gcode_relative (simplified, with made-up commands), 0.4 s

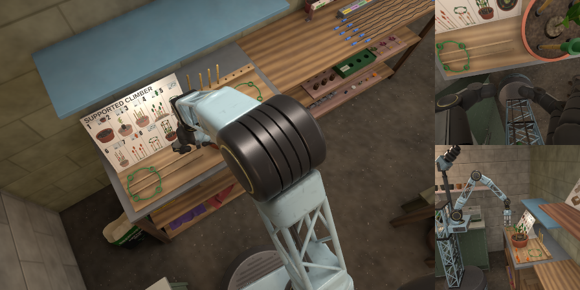R 664 82 1093, 2 0 -100, -13 -99 -1, 40, tips 0 -33 158, 30 124 157, 0 31 160, -30 123 159. Base. Camera 209 182 2051, 40 -16 -90, -44 -90 -3

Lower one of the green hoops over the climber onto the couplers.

G91 G1 X-1.0 Y69.6 Z-67.7 A0.0 B0.2 C-9.4 S40.3
